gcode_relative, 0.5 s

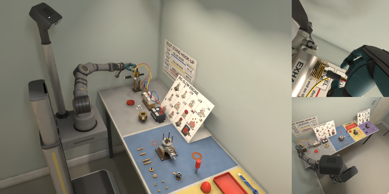R 577 396 201, 79 -51 -33, 58 80 16, 16, tips 14 19 91, 14 60 91, 5 37 62. Base. Camera -76 -1192 1108, 35 75 -57, 91 -41 2

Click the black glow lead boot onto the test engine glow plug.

G91 G1 X-67.0 Y-27.6 Z11.7 A7.9 B13.0 C-6.1 S33.6
M100 (thumb) -1.2 -8.2 1.1
M100 (index) -1.0 7.5 1.1
